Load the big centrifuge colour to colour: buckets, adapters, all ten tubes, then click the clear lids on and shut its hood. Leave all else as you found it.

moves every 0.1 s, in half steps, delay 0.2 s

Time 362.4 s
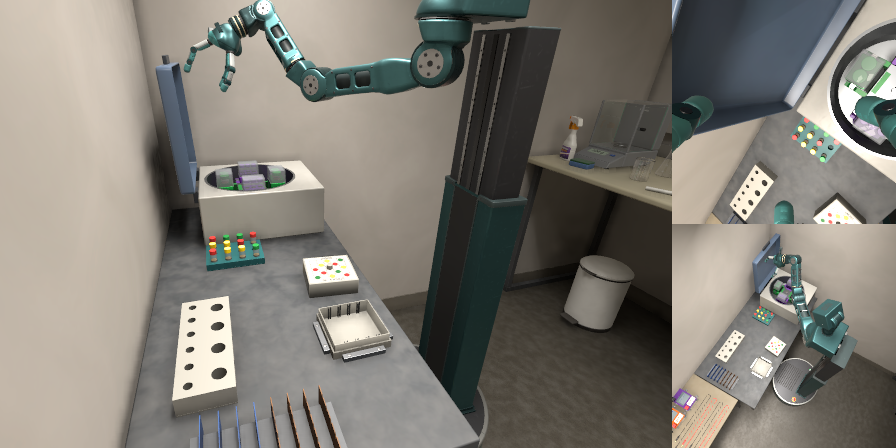C525 R401516541456589486584546527123t500430653i561535653m439535652e484518529

R426460471496500517500
R443486480496500512500
R458508486497500510500
R476524494498500505500
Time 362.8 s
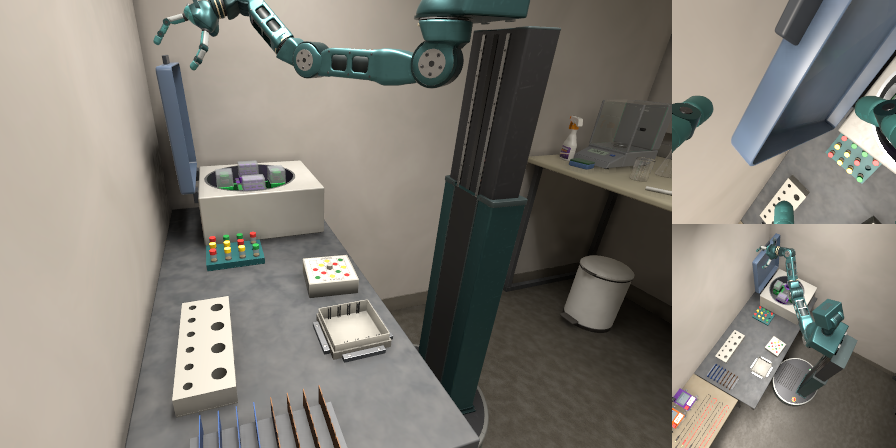C525 R385503534445582482577558525123t500430653i561535653m439535652e479502524

R490530497
R497522499
hold
R500500500
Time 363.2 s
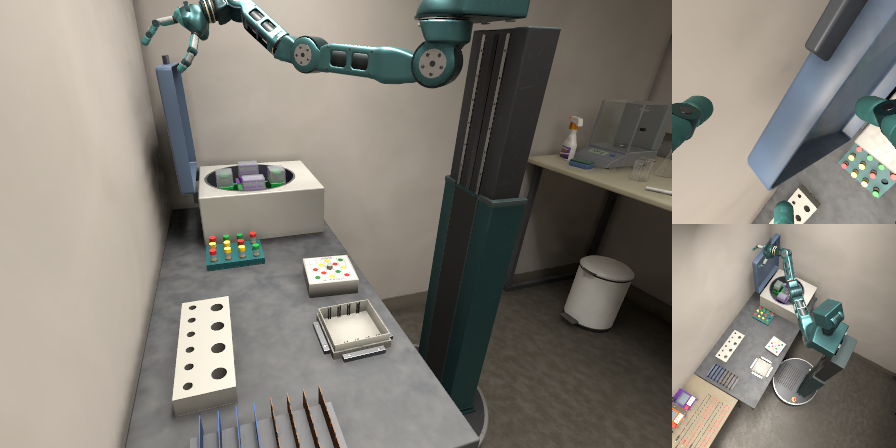C525 R379506532442579480575561524123t500430653i561535653m439535652e479501522

hold
hold
R500508500
R502518499
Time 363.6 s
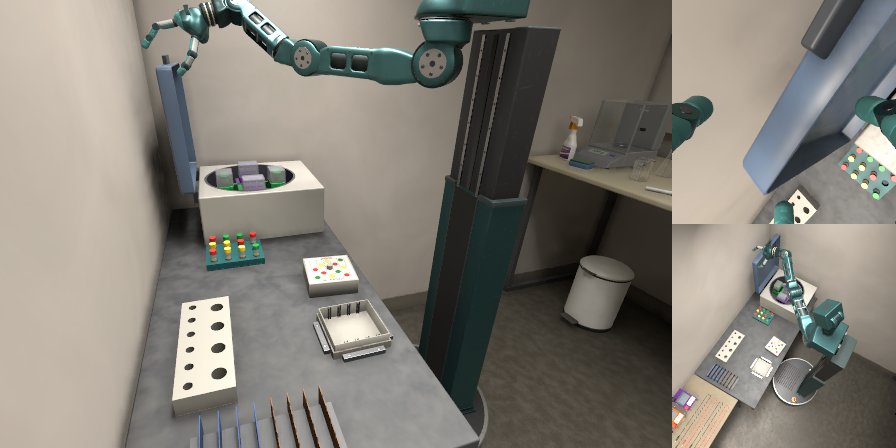C525 R379507532442579480575561524123t500430653i561535653m439535652e479502522

R501532497
R501542497501500502500
R501550497
R500552500
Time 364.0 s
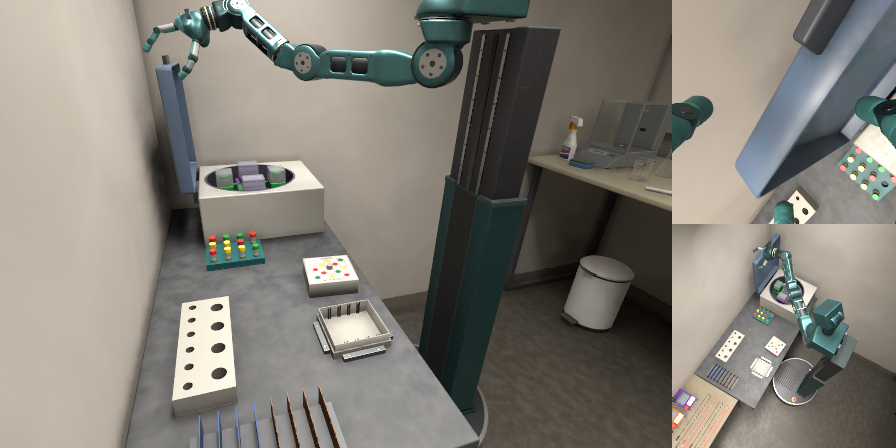C525 R379510532442579481575562524123t500430653i561535653m439535652e479506522

R500550500
R503544501t500501500i499500500m501500500
R517524504
R534504510501500497500
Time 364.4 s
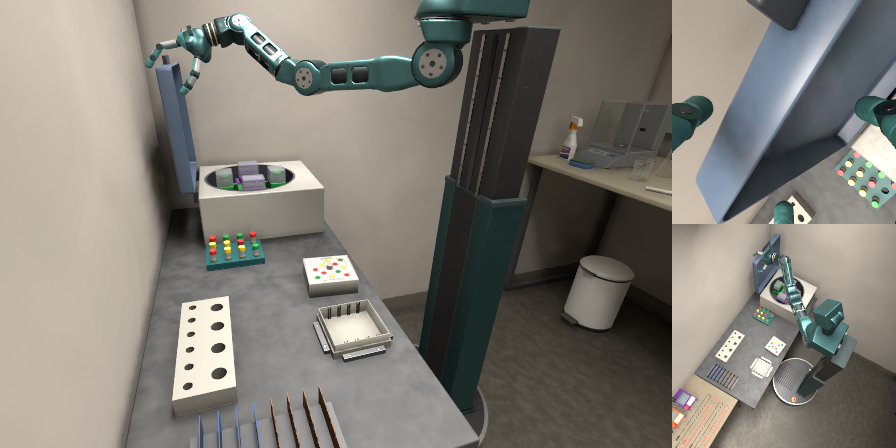C525 R379521532441578481575562525123t500430653i561535653m439535652e479516522

R544498515t500508501i495497501m506496501
R550494517t500516502i488493502m513493502
R552496518501500497500t500521502i481489501m519489501
R554498517t500519501
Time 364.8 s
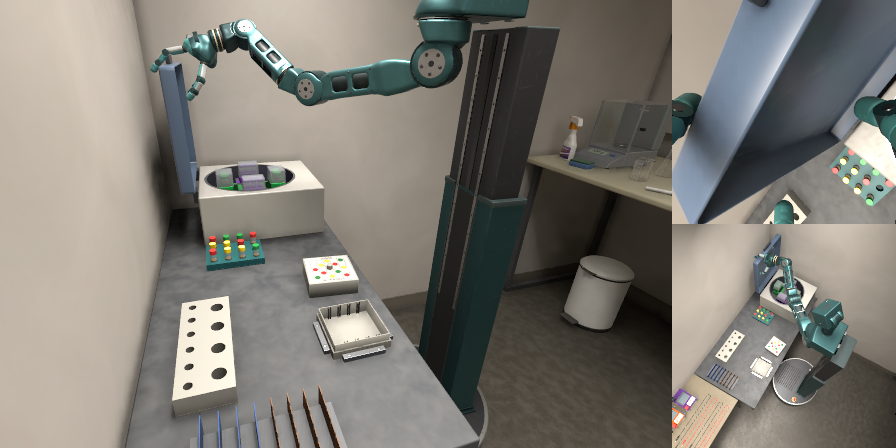C525 R384523533442579481575561525121t500426652i558533653m443533653e482524524

R552502518500498496500t500502500i509505499m491505499
R552506518t500500499i512507499m487507499
R559506520500500494500t500501500
R572504523t500507501i501501499m500500499
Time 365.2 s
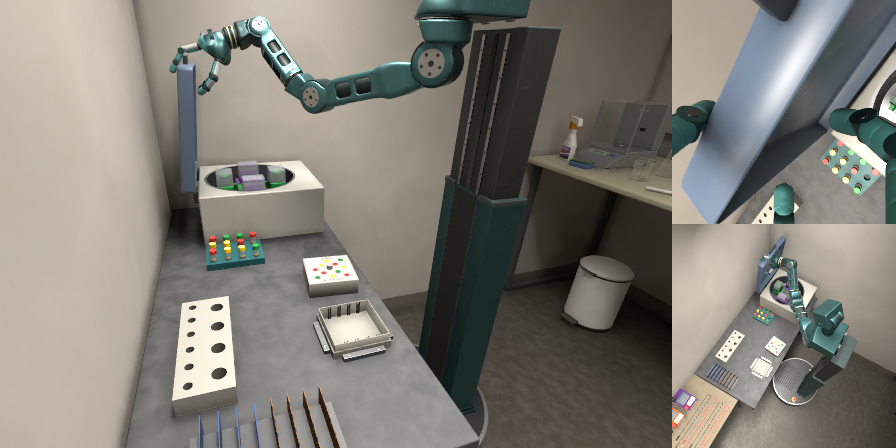C525 R393521536442579482575561525096t500435653i545526654m455526654e485527526

R586506528500500494500t500509501m501500499
R596512531502500493500t500509501
R599518532i499499500m502499500
R599524532502498495500t500512501i492495500m509495501
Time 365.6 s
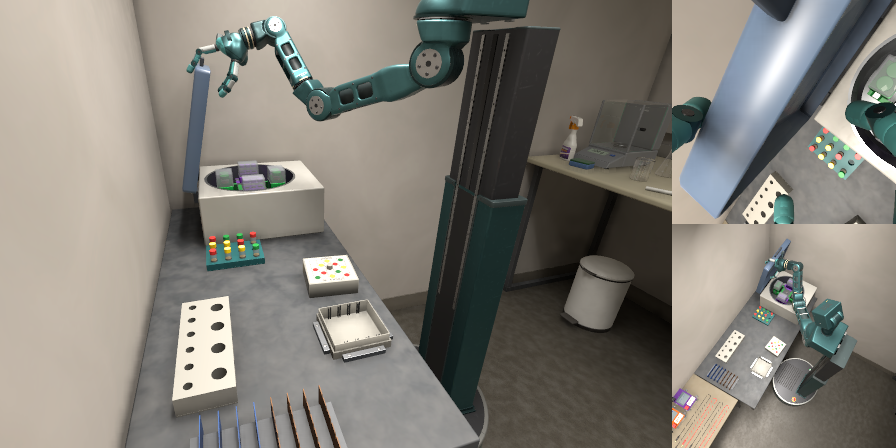C525 R409522541445582482578558525110t500433652i554531653m447531652e492536532

R596528531500498494500t500518500i483490499m518490499
R594534532500500494500t500521499i479488498m521488498
R591542529502500493500t500499500i507504500m492504500
R588546528502500493500
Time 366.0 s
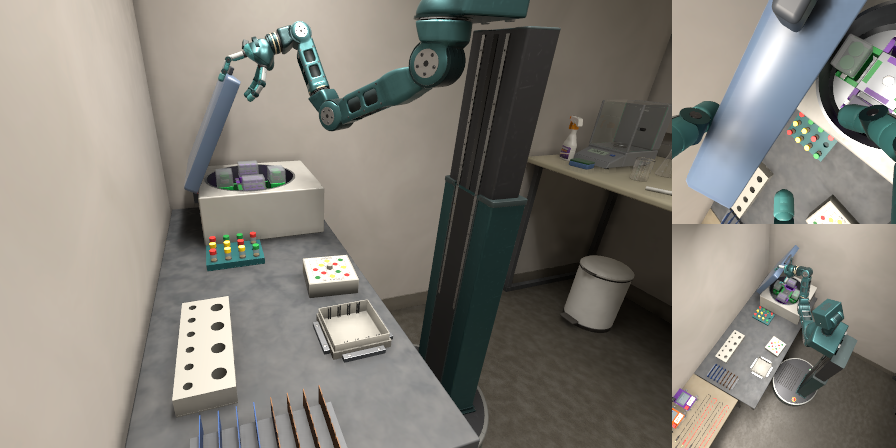C525 R426527547447583483579555526092t500440653i546526653m455526653e499542536

R584550527t500491500i514508500
R582556528500500494500
R577560526502500493500
R574564524502498493500t500504500
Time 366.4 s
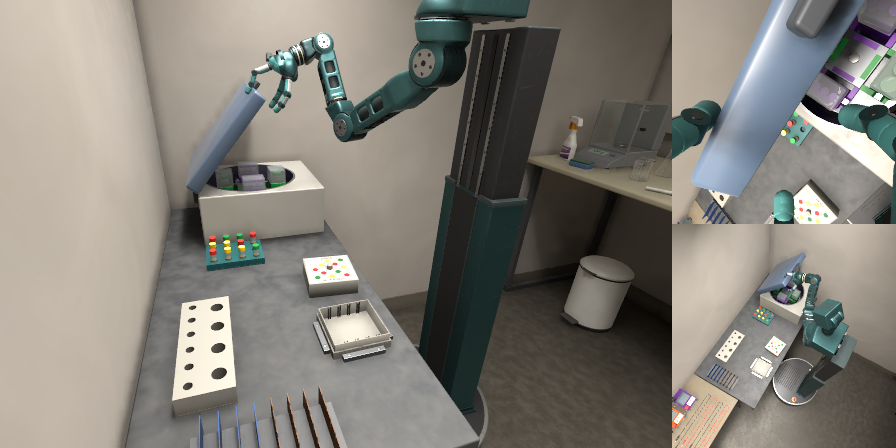C525 R444536553450585484581552527104t500436652i550529653m450529653e510551539

R569568522502498495500t500505500
R565572522502500493500t500506500
R562576521503500490500t500506500
R559578520504500488500t500506501
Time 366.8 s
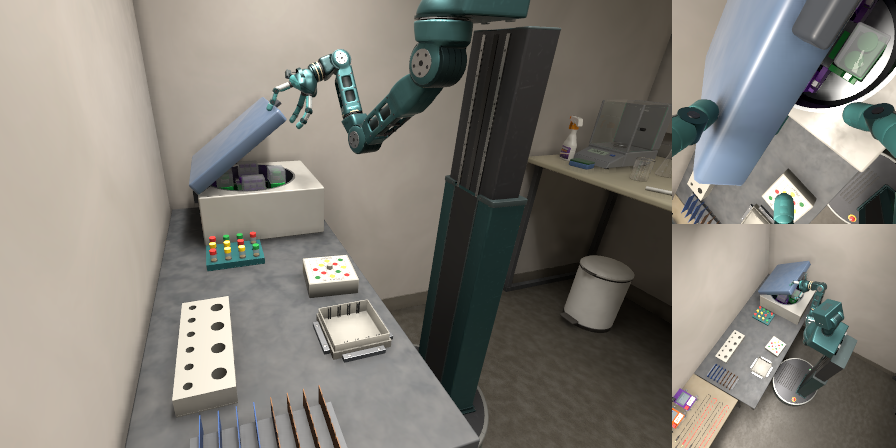C525 R459549558453587485583549528107t500435652i552530652m448530653e522561539

R554580517505500485500t500506501
R549584515506500483500
R542584514505500481500t500504500
R537580511505500481500
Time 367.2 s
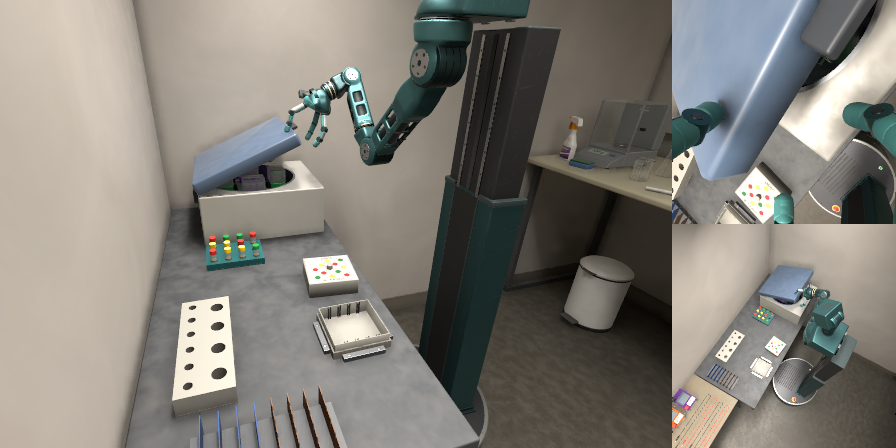C525 R471565562460591487586542529104t500440653i552530652m448530653e530568535

R527572509505500485500
R519564505504500488500t500501500
R513552506503500490500
R510540503503500490500
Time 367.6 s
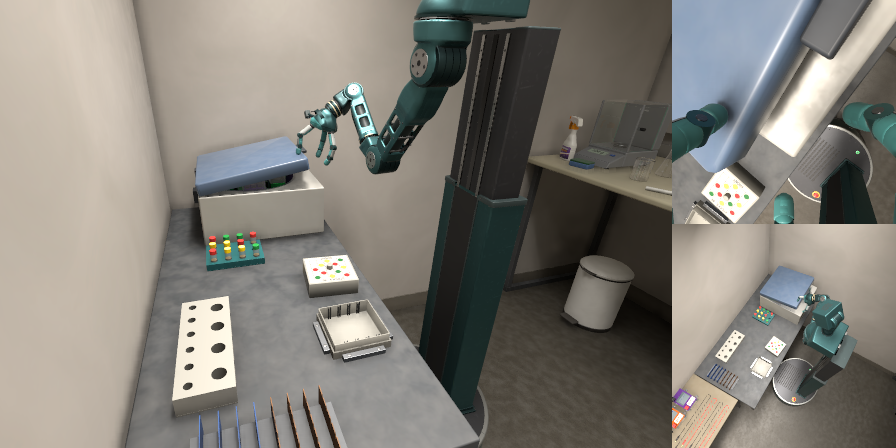C525 R479582565471595491590530530102t500442653i552530652m448530653e535573529

R505528502t500499500
R504520500502500495500t500498500
R503516501t500498500
R500516500
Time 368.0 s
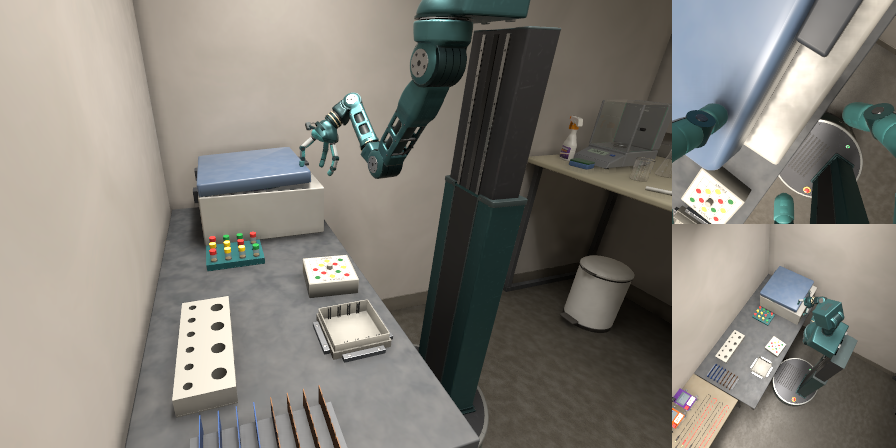C525 R482591566477597492592524531102t500442653i552530652m448530653e536575526

R500518500500500496500
R500518500
R497520499
R497522499
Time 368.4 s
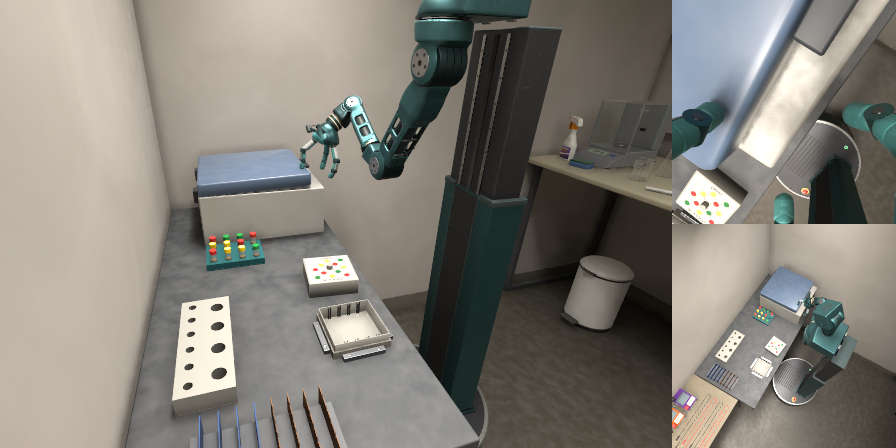C525 R483593566477597493592524531104t500439652i552530652m448530653e536576525

R497516499
R502516499
R500516500500502496500
hold
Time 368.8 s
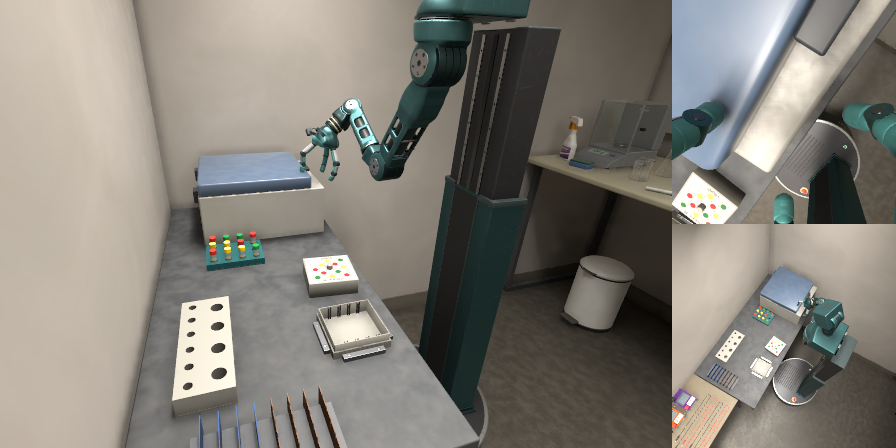C525 R483595566478597493592523531104t500439652i552530652m448530653e537577525

Rt500504501
hold
R497510499502500493500t500505501
R497500499
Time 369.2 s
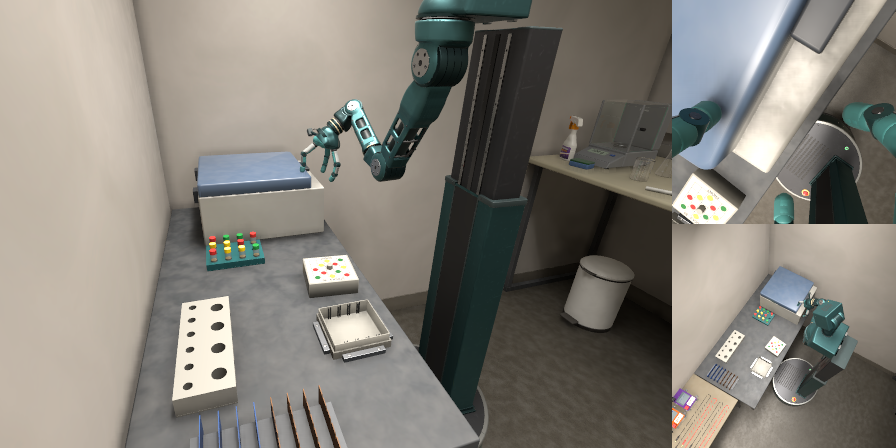C525 R483596566477597493592524530105t500437652i552530652m448530653e537577524

R499484498t500502502i503502500m497502500
R502458495t500495502i508504500m492504500
R507430491501500497500t500487500i512507500m488507500
R519406477500504506500t500482499i514508500m486508500
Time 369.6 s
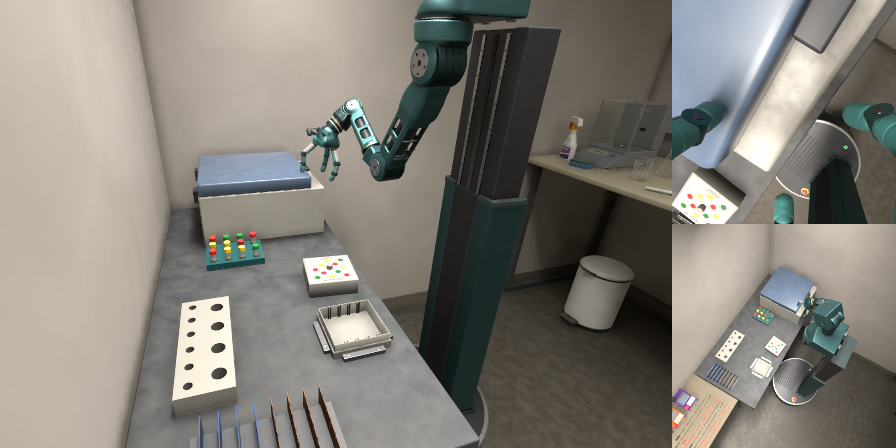C525 R483595566478597493593523531105t500439653i553530652m447530653e537577525

R534394465500508515500t500485499i514508499m486508499
R550396448497510525500t500490499i509505499
R564402434495508530500i504502500m496502500
R571418423493502526500t500498500
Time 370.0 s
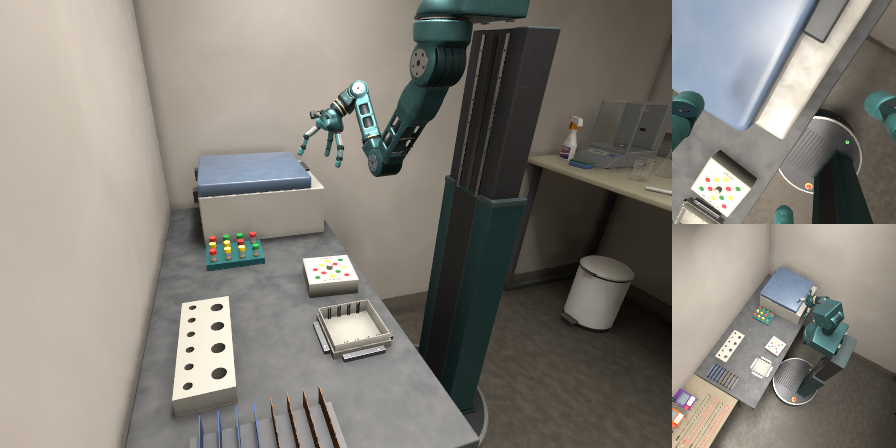C525 R486577562474596494592526528143t500420653i569540652m431540653e536574529

R572436420491496521500
R565458429489498511500
R555474442489502504500
R541486456492500501500
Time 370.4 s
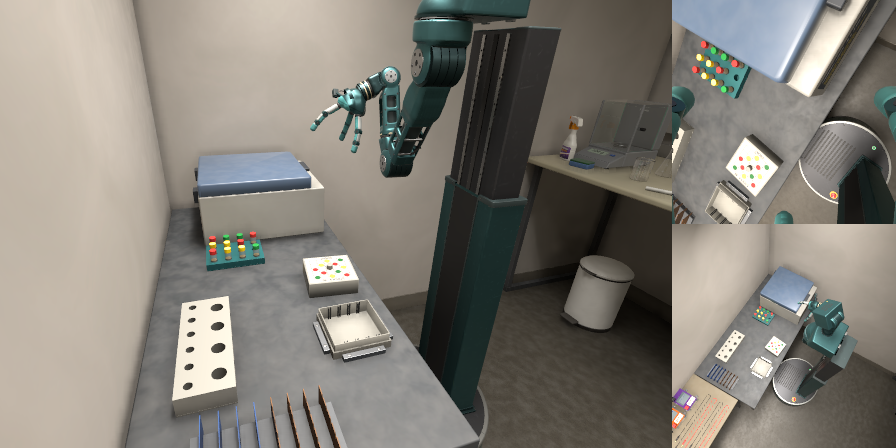C525 R500560547457590492586544525148t500416653i573542652m427542653e546576529

R527492470497494503500
R515496483499492503500
hold
R500500500
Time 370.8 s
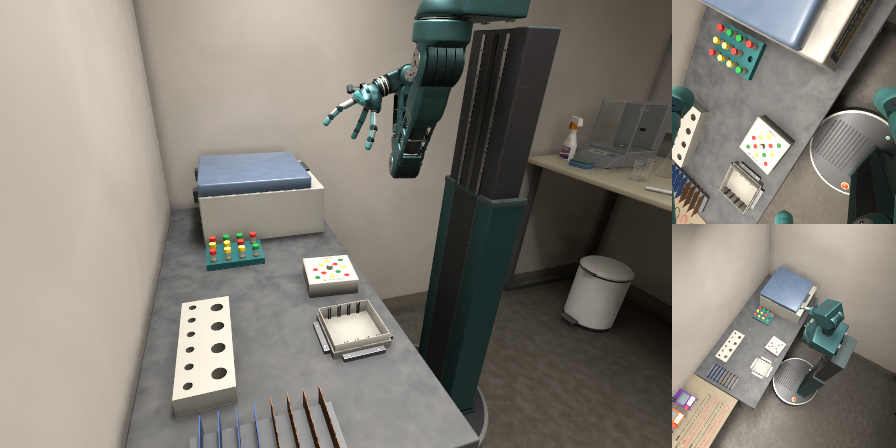C525 R509556538454588488585547523148t500416653i573542652m427542653e552576529

hold
hold
hold
hold
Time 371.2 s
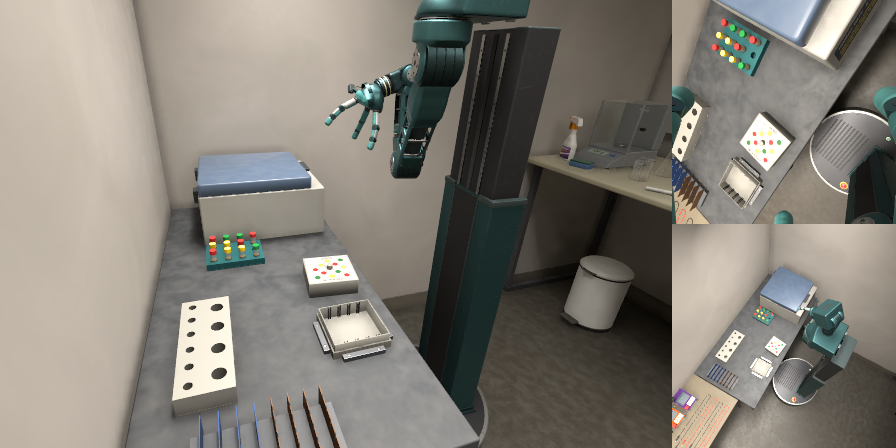C525 R509556537454588487584548525148t500416653i573542652m427542653e552576529

hold
hold
hold
hold
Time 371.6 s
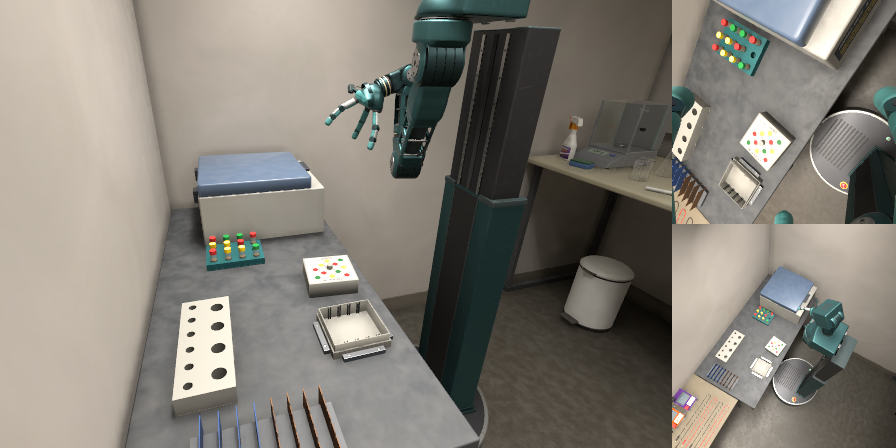C525 R509556537454588487584548525148t500416653i573542652m427542653e552576529

hold
hold
hold
hold
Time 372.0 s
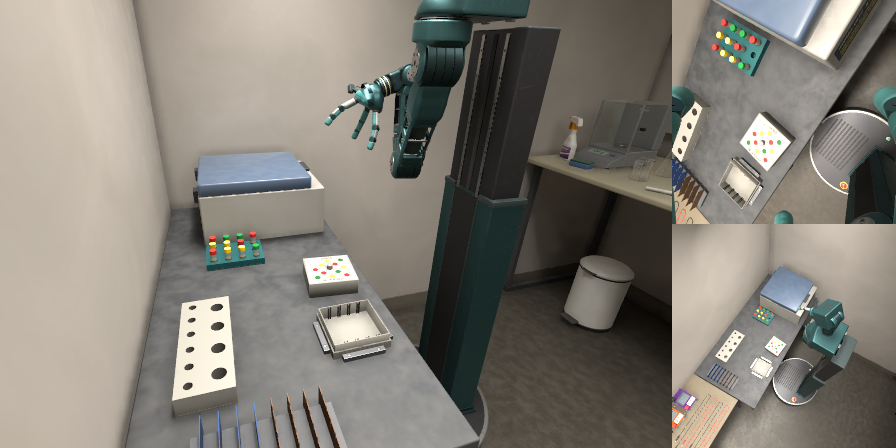C525 R509556537454588487584548525148t500416653i573542652m427542653e552576529

done
